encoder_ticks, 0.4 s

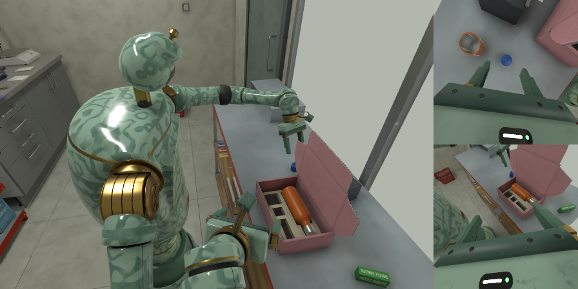R joints 8 48 43 142 -104 112 -57, 324 -267 280, 40 76 -52, 90 -42 8, 110. L joints 80 38 -68 77 -122 91 -56, 610 194 102, 16 -36 -92, -90 -44 2, 65. Torso joints 303. Base. Camera 248 -584 722, 3 81 -59, 100 -6 -4
2139,2594,2543,3661,868,3320,1398,110,2958,2481,1276,2926,664,3086,1407,65,303,0,0,2048

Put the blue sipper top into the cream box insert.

2139,2594,2542,3661,868,3319,1398,110,2927,2485,1275,2930,659,3053,1414,65,303,0,0,2048
